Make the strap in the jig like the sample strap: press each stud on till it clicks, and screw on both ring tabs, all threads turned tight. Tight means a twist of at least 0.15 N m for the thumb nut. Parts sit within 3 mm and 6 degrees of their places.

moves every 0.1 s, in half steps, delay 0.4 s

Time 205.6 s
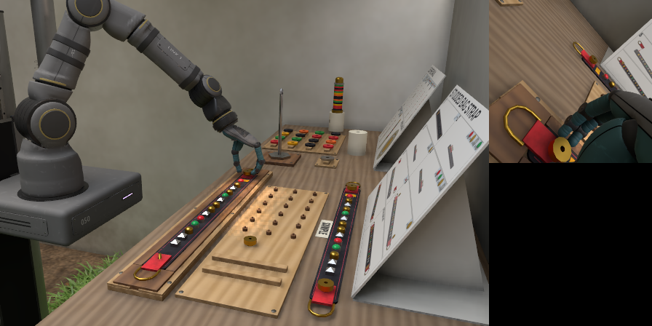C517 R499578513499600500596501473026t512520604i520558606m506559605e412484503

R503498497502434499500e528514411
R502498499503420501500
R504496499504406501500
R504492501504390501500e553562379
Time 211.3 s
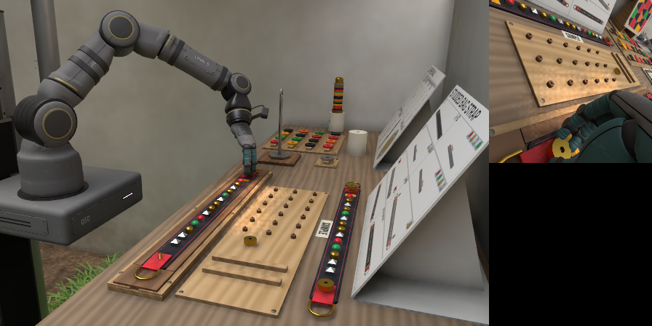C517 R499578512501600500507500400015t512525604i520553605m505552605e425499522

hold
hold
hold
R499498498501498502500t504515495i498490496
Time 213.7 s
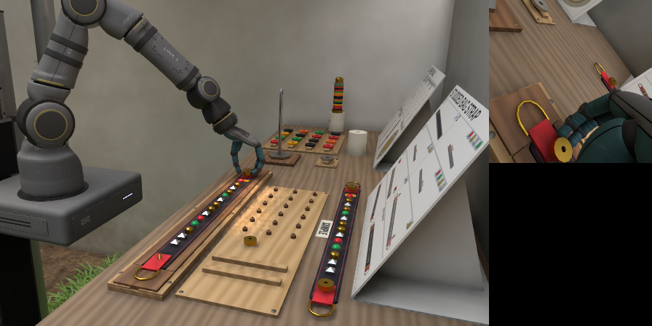C517 R499578513499600500600501499026t513520604i520559606m506558605e412483498

R504496499504402501500e543538395
R504494501504386501500
R504492501506376500500
R504496499504368501500
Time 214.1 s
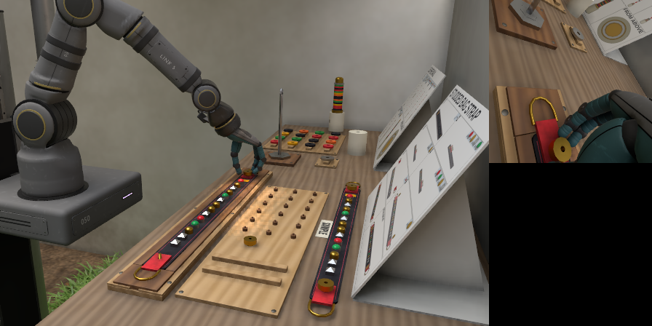C517 R499578512499600499593501535026t513520604i520559606m506558605e415483485

R503498497504364501500
R501500496503364501500
R501502496501364502500
R501502496501364502500
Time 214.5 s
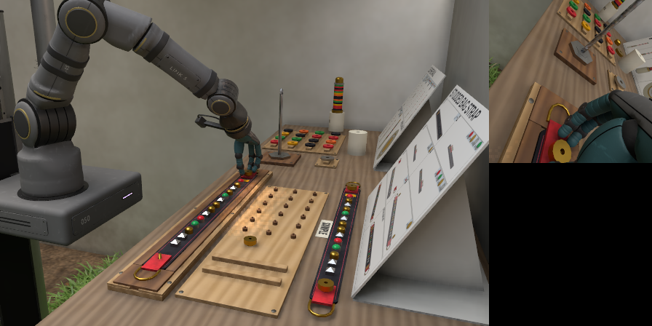C517 R499577513500600498555501584026t513520604i520559606m506558605e423490468

R499504498501364502500
R499504498499364503500
R497504499498370501500
R497500499498406501500
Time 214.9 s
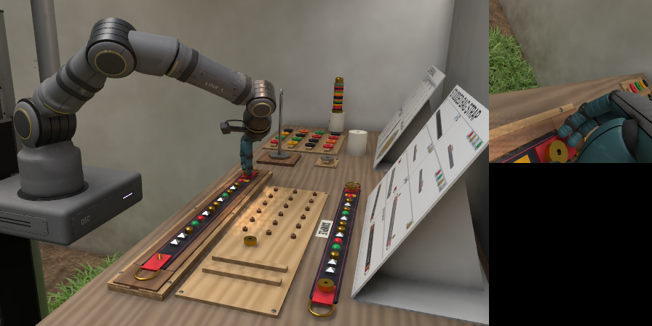C517 R499577513501600500478500598026t513520604i520559606m506558605e437506464

R497498499498448501500
R497498499
hold
hold
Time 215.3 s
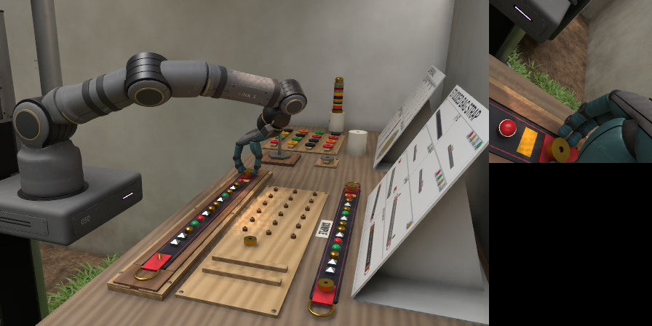C517 R500578512501600501415500552026t513520604i520559606m506558605e450521477

R499500498498502501500t500502500i500496500m500497500
Rt500504500i500494500m500495500
R499500498500504500500t500504500i500494500m500495500
R499500498500508500500t500504501i500493500m500494500
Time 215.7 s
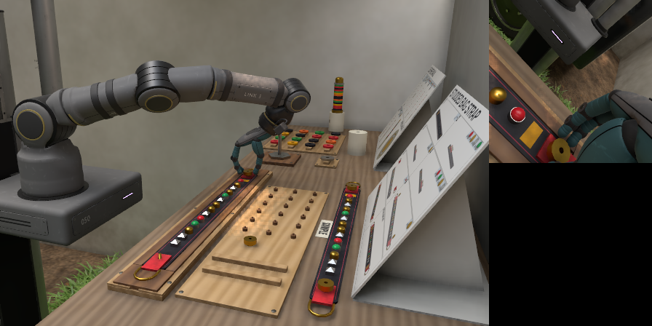C517 R499578513500600501405500532026t513520604i520559606m506558605e451524482

R499500498500518500500t500499500i500498499m500494499
R499500498500536500500t501506498i499495498m499497498
R501500497502572499500t501514495i499493497m499495497
R501498497502608499500t502520493i498490497m499492496
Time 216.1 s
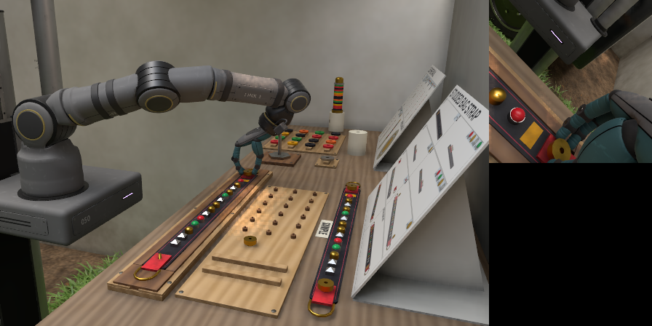C517 R499578513500600500406500533019t513523604i520554606m506554606e451524483

R501498497502632499500
R499498498501642502500i498489497
R499498498503646501500
R499498498503646501500i498489496
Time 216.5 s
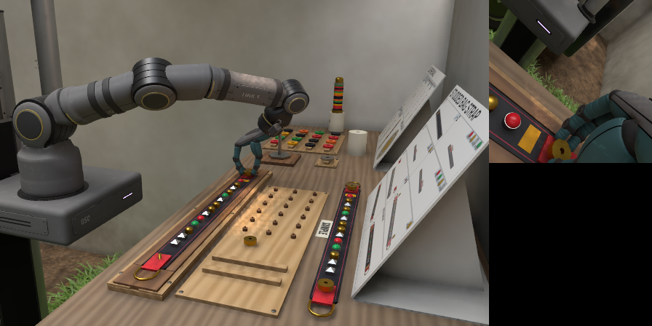C517 R499578513500600500413500550016t513524604i520552605m505552605e450521478

R499498496502646499500
R499498496500646500500
R497500497500646500500
R497500497500640500500
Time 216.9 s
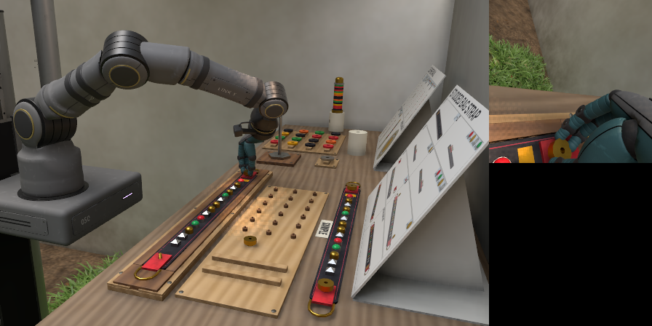C517 R500578513500600499475501597015t512525604i521552606m505552605e439507464

R499500496500616500500
R499498496499588498500
R499498496499568498500
R499498498499560498500e471488580
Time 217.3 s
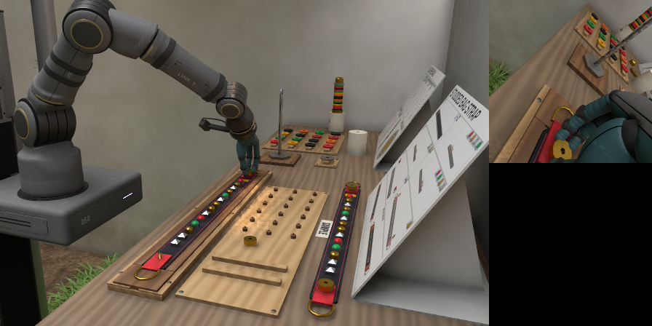C517 R499578513499600499556501583015t511524604i520551605m505552605e424491468

R499498498500558500500
R499498498500560500500t504517494
R499498498500562500500e478502580
R499498498499562498500
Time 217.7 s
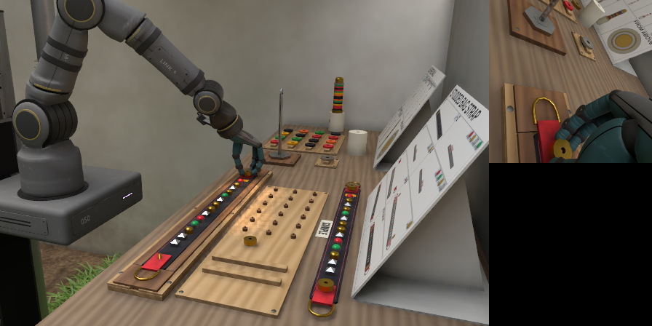C517 R499578512499600500593501537015t512525604i520552605m505552605e416483485

R499498498497562499500
R499498498497574499500
R500498500498600501500e497532586
R502498499497626499500
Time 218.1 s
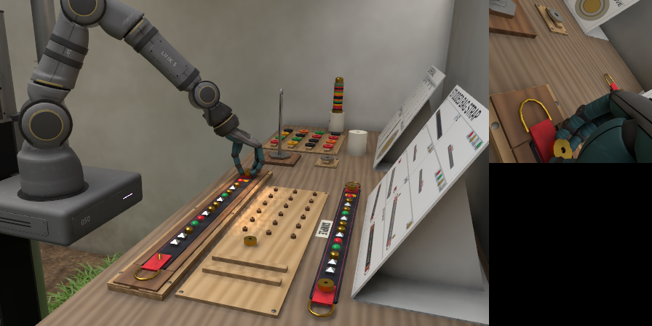C517 R499578513499600501600501503015t512525604i521552605m505553605e413483498

R502498499497640499500
R500498500497644499500
R498498501498644501500
R498498501499644503500
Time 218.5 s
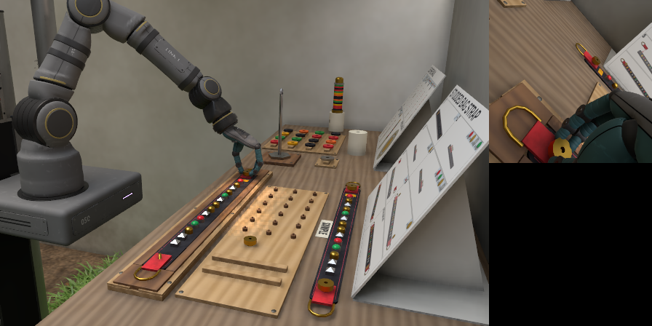C517 R499578512499600501592501461015t513525604i521552606m505553605e411485511

R498500501499644503500
R500500500501644502500
R500502500501644502500
R498500501501622502500
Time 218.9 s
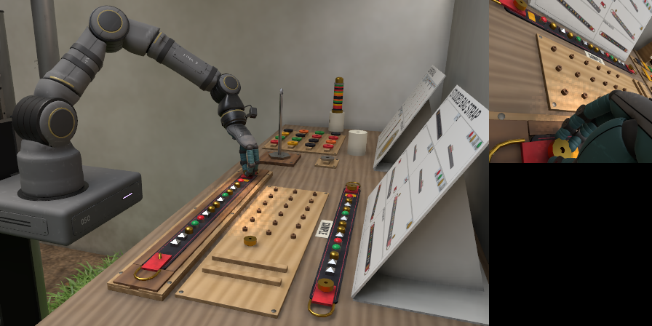C517 R499578512501600501533500406015t513525604i520552605m505552605e418497524

R498500501499578504500
hold
R497498499501510502500
hold
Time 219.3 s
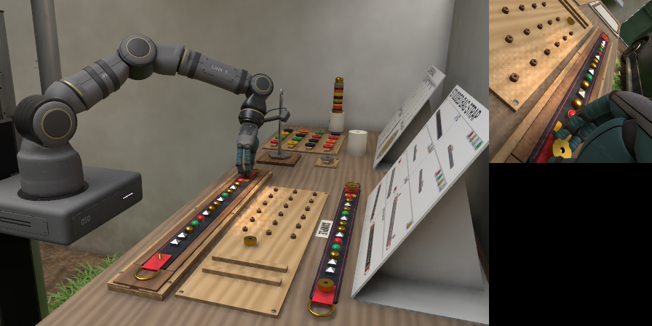C517 R499578513501600500451501413015t513525604i520552605m505552605e434513525

R499498498
hold
Rt501510497i499494498m500495498
R499498498500496500500t500501500i500499500m500499500
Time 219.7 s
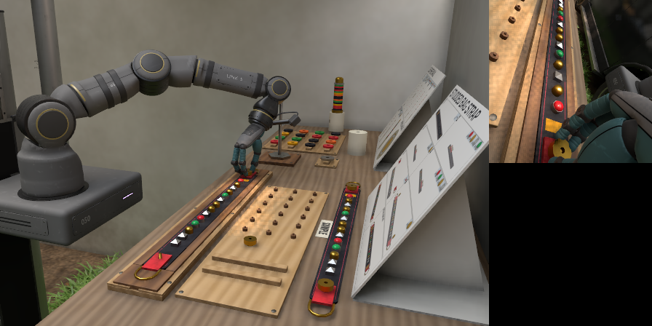C517 R499578513500600500425500434015t513525604i520552605m505552605e441520520

R499496498500476500500t500499500i500501500m500501500
R499494498502438499500t500499500i500502500m500502500
R499492498502402499500t500499500i500502500m500502500
R497494499500380500500t500498500i500503500m500503500
R497496499497372499500t500497500i500503500m500503500
R497498499497370499500
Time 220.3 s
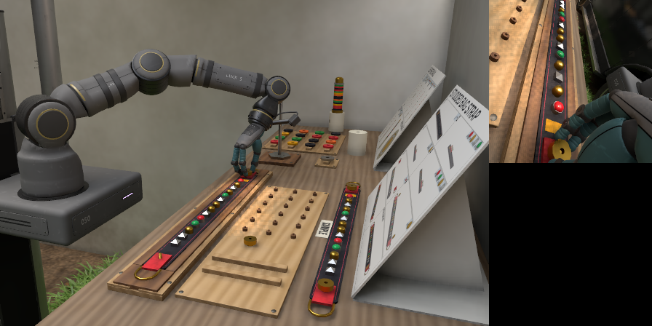C517 R499578513500600500427500431018t512523604i521553606m505553605e440519521

R499498498499368498500t500499500i499503500m500502500
R499498498500368500500
R499500498500370500500
R497502499500370500500
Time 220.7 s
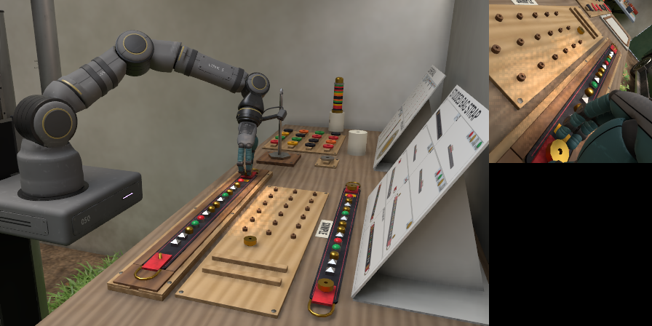C517 R499577513500600501481501402023t512521604i521556606m505556605e428507526

R498504501499390498500
R498502501499430498500
R500500500500468500500
hold
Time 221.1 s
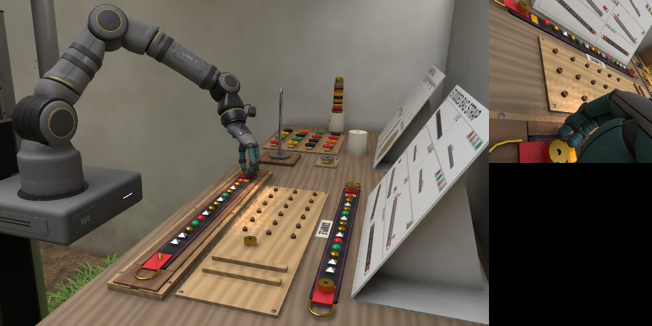C517 R499577512500600500554500416026t512520604i520559606m505558605e415493521

hold
hold
R501502497t500504501i500494500m500495500
R501502496502502499500
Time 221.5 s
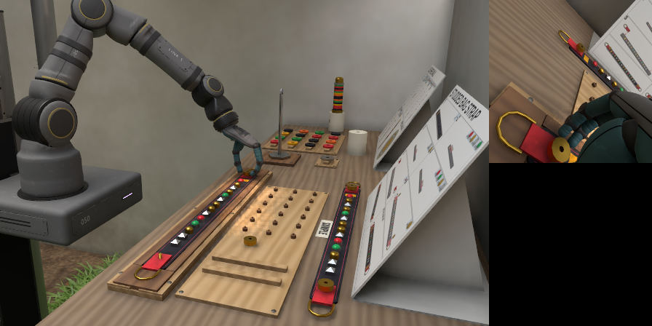C517 R499578513500600499588500452026t512520604i520559606m505558605e411487513

Rt500505500i500494500m500495500
R501502496500504500500t500506500i500498500m501495500
R501500497500504500500t500501500m501497500
R501500497500506500500t501510497i499493498m500496498
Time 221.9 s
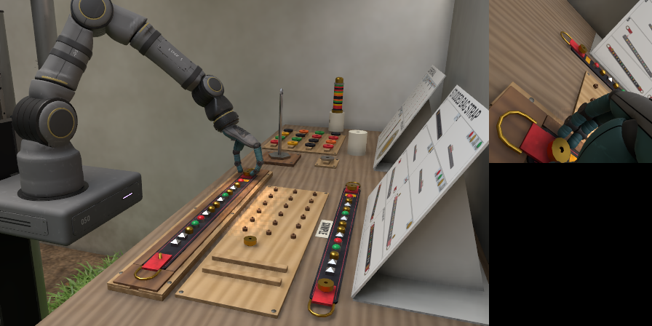C517 R499578513500600500588500453022t512521605i520556606m505556605e411486513

R502500499500506500500t502518494i499490497m499493496
R500500500500508500500t502519493m499493496
R500500500500518500500t503519494i498489497m500493497
R500500500500530500500t503518494
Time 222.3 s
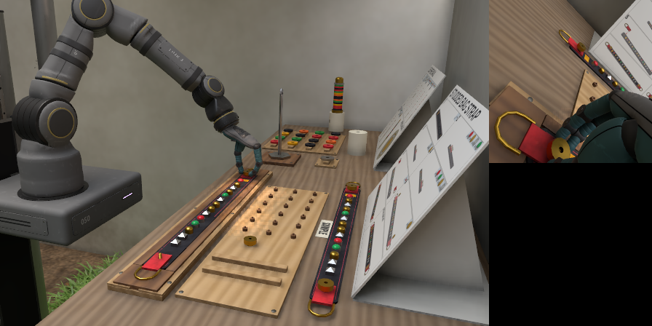C517 R499578512500600500587500451018t512523605i520554606m506553606e411487513

R500500500500538500500i498489496
R499500498500542500500t505518494
R499500498500542500500t506520493i498488496m499491496
R499500498500544500500t507519494i497489497
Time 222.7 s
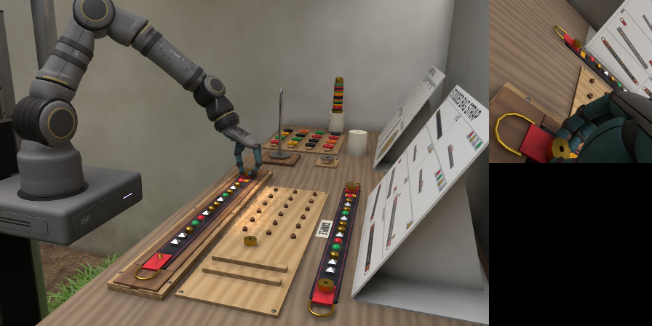C517 R499578512500600500583500445015t511525604i521553606m505552605e411487514

R500498500500544500500t507518495i497490497m499492497
R502500499500544500500t507518494
R502500499500544500500t507519494i498488496
R501500497500544500500t507521492i498487495m500491496
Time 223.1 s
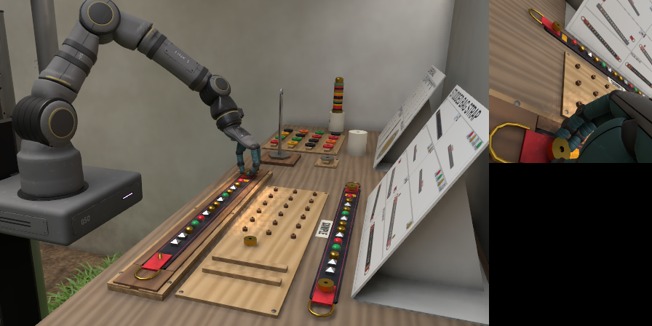C517 R499578512500600500568500426014t510525604i521552606m505552605e413490519

R499500498500542500500t506523491m500490495
R499500498500542500500t507525490i497487495m500489495
R499500498500542500500
R499500498501544502500
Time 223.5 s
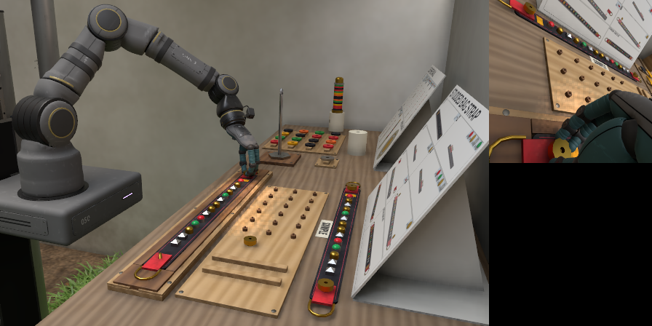C517 R499578513500600500546500411015t511525605i520552606m505552605e416494523

R501500497501544502500
R501500497500544500500
R501500497500544500500
R499500498500542500500
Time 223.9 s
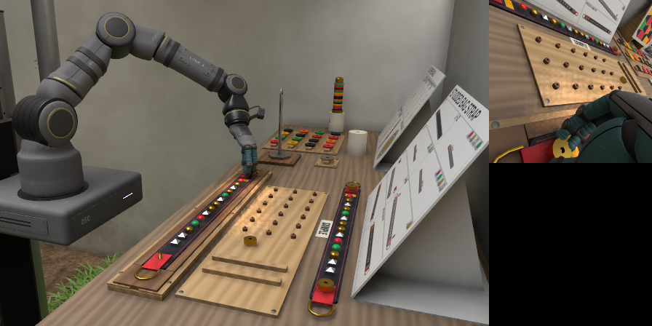C517 R499578513500600500523500403014t511525604i520552606m506552605e419499525

R499500498500530500500
Rt510525490m499487494
hold
hold
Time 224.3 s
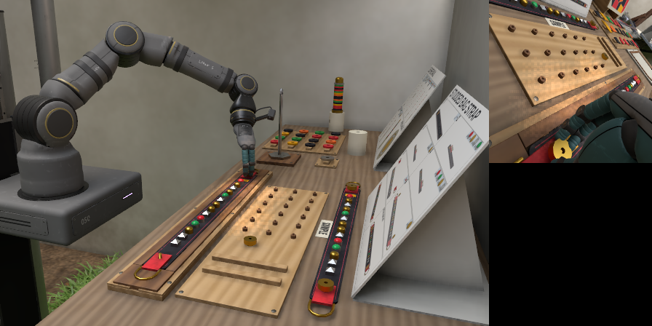C517 R499578513500600500497500400014t510525604i520552605m506553605e424504527

R499498498502494499500t509519494i498490497m498490496
R499498498502488499500t503507499i499497499m499497499
R499498498500482500500t500499500i500501500m500501500
R499496498500480500500t500499500i500501500m501501500
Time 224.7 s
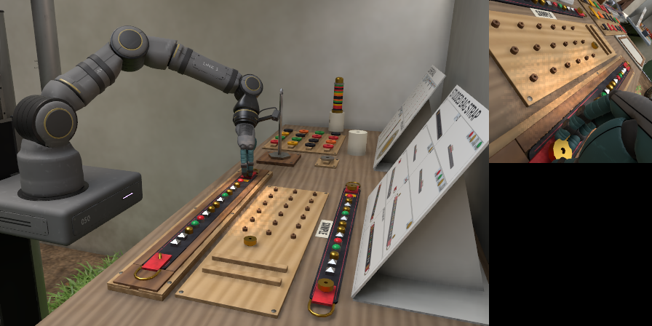C517 R499578513500600499488499401014t509525604i520551605m506553605e426506527

R499488498500476500500t500499500i500502500m501502500
R501480497500474500500t501498500i500502500m500502500
R501470497500474500500t501495500i500506500m500505500
R499466498500476500500t502492500i500509500m500508500
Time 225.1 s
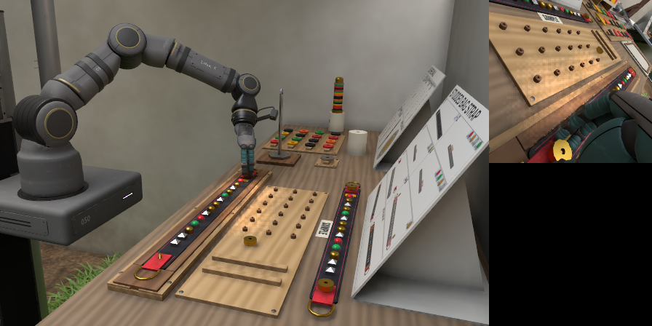C517 R499578513500600500495500400017t508523605i521553606m506554606e425505527

R500474500t503494500m500507500
R499486498500492500500m499504500
hold
Rt501500500
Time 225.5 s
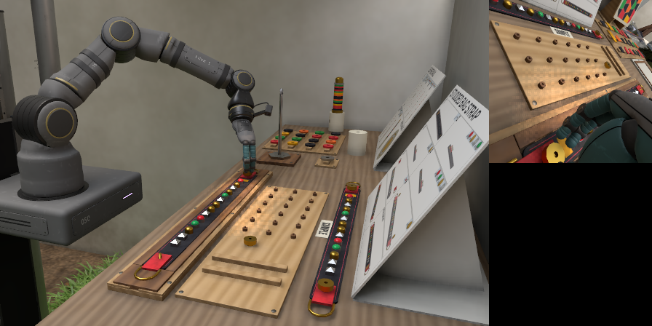C517 R499575512500600500510500401025t509520605i521557606m506558606e422501526

Ri499500500
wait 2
R501500478500496500500
R500500453500492500500
R502502416500484500500
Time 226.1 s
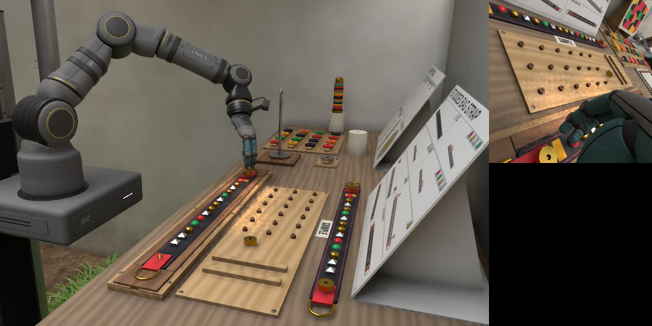C517 R499572513500600500515500401035t512515605i520563606m505563606e420498525

R503502390500480500500
R503504372500476500500
R503504365500474500500
R503504361500474500500
R503504361500474500500
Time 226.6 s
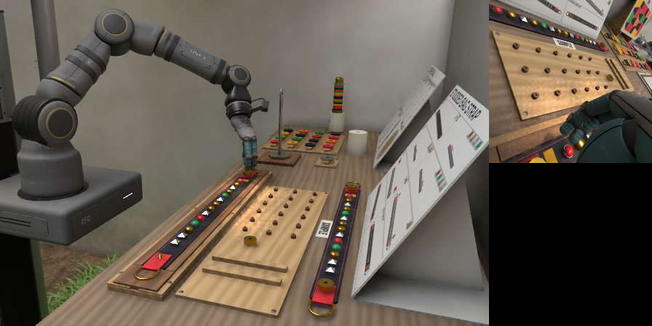C517 R499573506500600500519500402035t512515605i520563606m505563606e419496522

R503504359500474500500
R503506359500474500500
R503506359500474500500
R503504361500474500500
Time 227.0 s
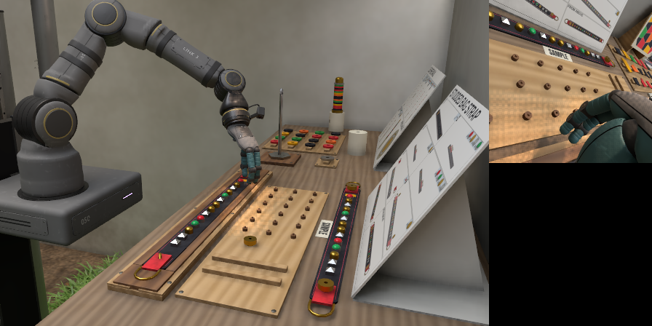C517 R500573484500600500534500406035t512515605i520563606m505563606e419491514

R503504361499474498500
R504504363499474498500
R503504372499476498500
R502506387499480498500
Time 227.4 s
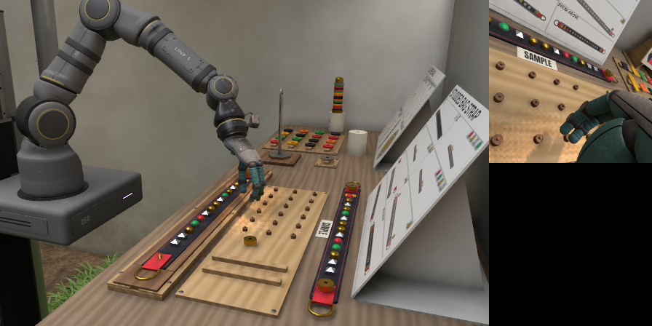C517 R500575460499600500548501412035t512515605i520563606m505563606e421488504

R501510419499486498500
R502514451500492500500
R501512478
hold
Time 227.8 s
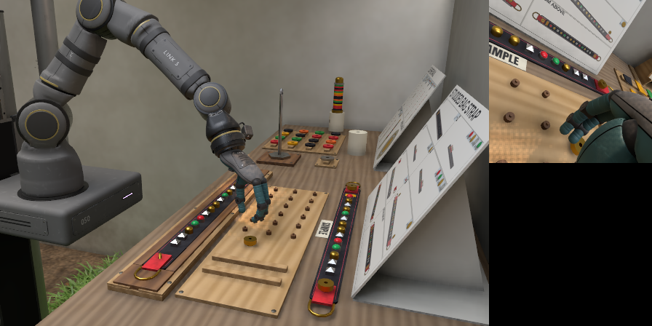C517 R500575438499600500561500421035t512515605i520563606m505563606e424488490

hold
hold
R501514497
R501524497
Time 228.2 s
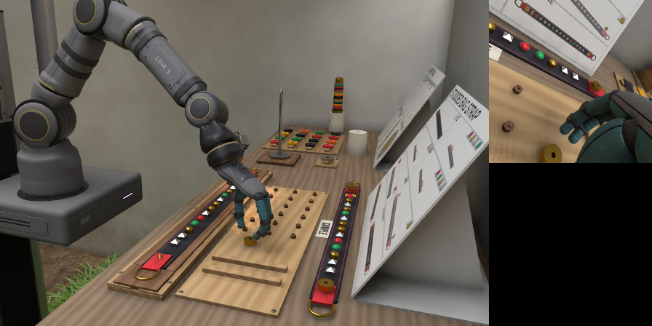C517 R500577427499600500566500425035t512515605i520563606m505563606e426489482

R501526497
R499516498
hold
hold
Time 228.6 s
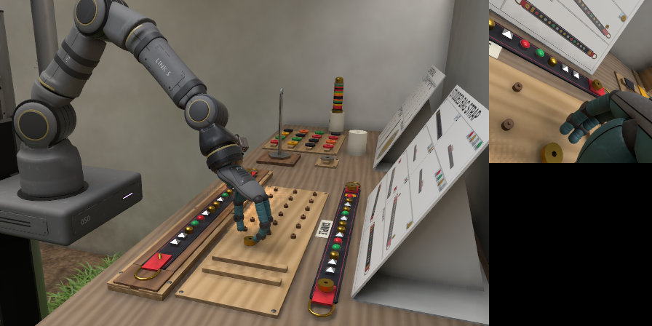C517 R500579426500600500566500425035t512515605i520563606m505563606e426489482

hold
R500500500t500503500i500496500m500496500
Rt500506500i500494500m500494500
Ri500494500
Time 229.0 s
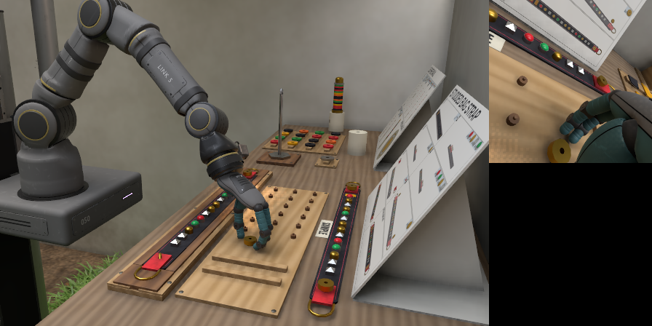C517 R500582426500600500566500425035t512515605i520563606m505563606e428490482

Rt500505500i500494500m500494500
Rt500505500i500494500m500494500
Rt500505500i500494500m500494500
Rt500502500i500493500m500494500
Rt500504499i500497499m500498499
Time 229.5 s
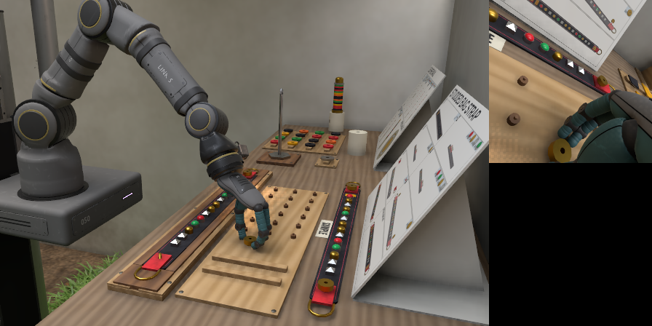C517 R500582426500600500566500425024t512521605i520557606m505558606e428490482

Rt501511497i499495498m500496498
Rt502518495i499494497m500494497
Rt502518494i499492497m500493496
Rt502518494i499490497m499491496
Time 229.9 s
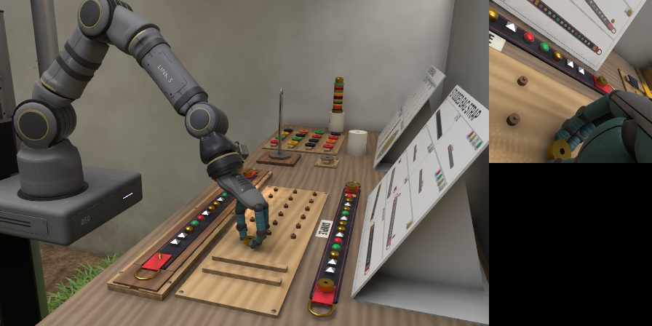C517 R500582426500600500566500425017t512522605i520552606m505552606e428490482

Ri498490497
hold
hold
R499490498
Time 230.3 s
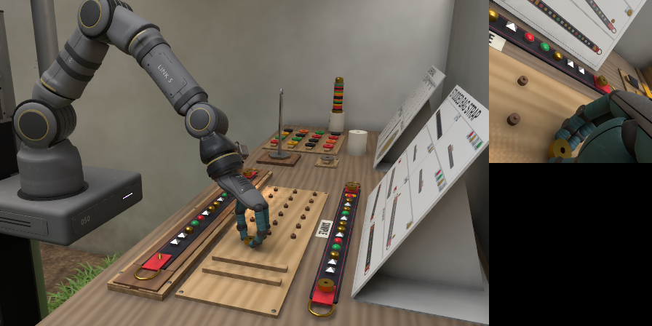C517 R500582426500600500566500425015t513525604i521552606m506552605e428490482

R497480499502496499500
R489470493502478499500
R481466488502456499500
R472472482500436500500e429476415
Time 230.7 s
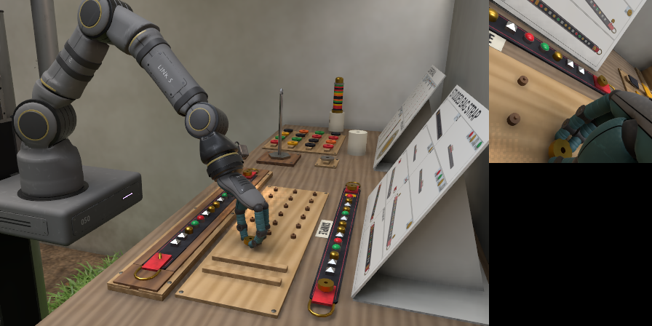C517 R500582426500600500566500425015t513525604i520552606m505552605e428490482

R469480479500426500500e427488407
R465490479500420500500e433500407
R462494475500410500500e433514401
R458494472501400497500e438526399
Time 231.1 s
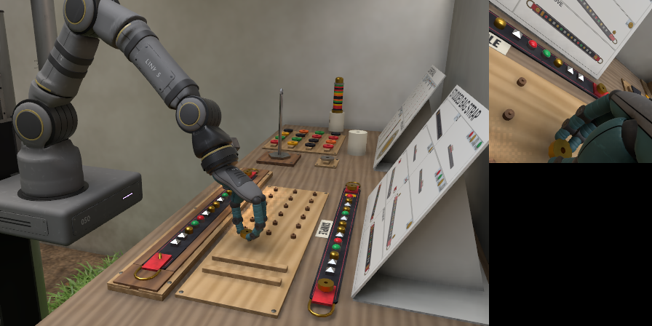C517 R498578425499600501576501435015t513525604i520552606m505552605e423488477

R455492469503390497500
R453492468502384495500
R451496469503382497500
R449498469504382499500
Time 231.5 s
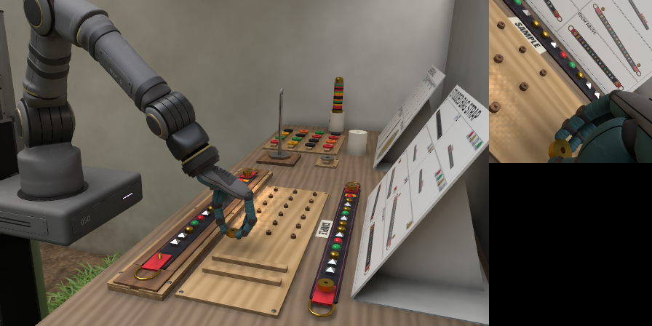C517 R491576422498600500598502478015t513525604i520552606m505552605e411487462

R447500470502382499500
R446500468502382499500
R446500468501382502500
R449500469501382502500
